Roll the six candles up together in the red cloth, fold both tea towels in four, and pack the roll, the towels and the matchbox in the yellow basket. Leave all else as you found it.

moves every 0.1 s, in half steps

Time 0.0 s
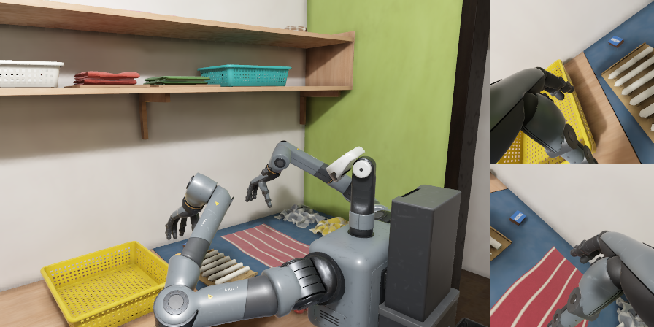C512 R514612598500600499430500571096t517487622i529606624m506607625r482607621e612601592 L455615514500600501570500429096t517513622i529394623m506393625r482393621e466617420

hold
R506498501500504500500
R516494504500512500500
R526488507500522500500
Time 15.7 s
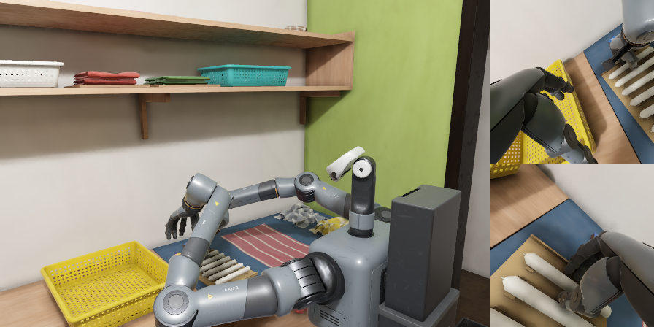C512 R455661573500600499431501572028t517524623i525568625m506569625r485569621e558588564 L455616515500600501570500429096t517513622i529394623m506393625r482393621e466617420

R500506500
R500500500i500501500
hold
hold
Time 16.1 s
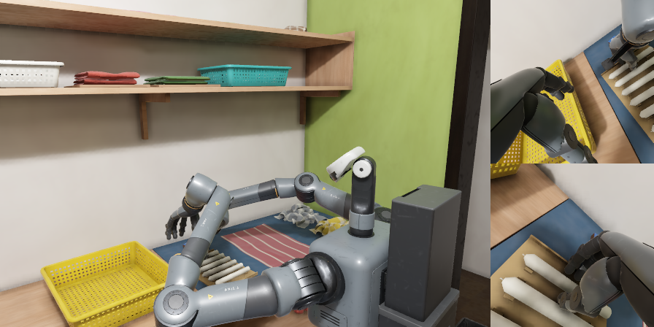C512 R455661573500600499431501572029t517523624i526569625m506569625r485569621e558588564 L455616515500600501570500429096t517513622i529394623m506393625r482393621e466617420

Rt500499500
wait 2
Rt500500501i500499500m500499500
R504502497t500505500i500495500m500495500r500496500
R505502496t500506500
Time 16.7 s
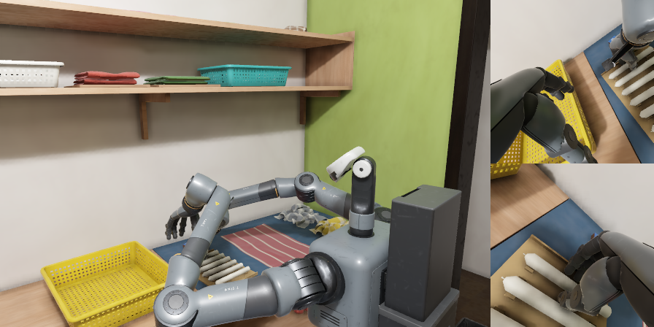C512 R456661573500600499431501572024t517526624i525566625m506566625r486567621e558588564 L455615514500600501570500429096t517513622i529394623m506393625r482393621e466617420

R504504497502502501500t500506500i500495500m500495500r500496500
R503504499t500506500i499495500m500495500r500496500
Rt500506500i500495500m500495500r500496500
R502506501t500507499i500499499m500499499r500496500
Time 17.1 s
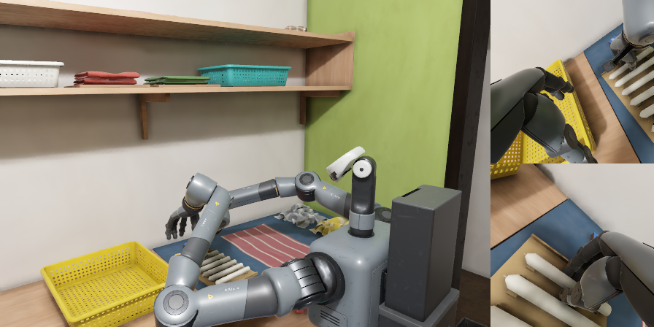C512 R456661573500600500431500573016t516530624i525563625m506563625r486563621e558587564 L455615514500600501570500429096t517513622i529394623m506393625r482393621e466617420

Rt500508499i500500499m500500499r500496500
Rt501506498i500496499m500497499r500501500
Rt501508498i499492499m500494499r500499500
Rt502511496i499490498m500493498r500498499
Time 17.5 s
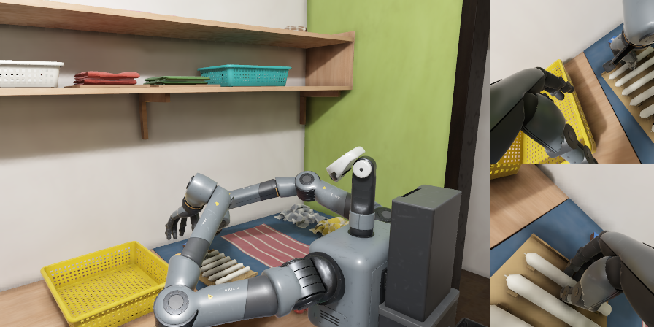C512 R456661573500600500431500573014t516532624i525562625m506562625r486562621e558587564 L455616514500600501570500429096t517513622i529394623m506393625r482393621e466617420

Rt502512497
hold
Rm500495498
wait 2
R502502501
R502496501
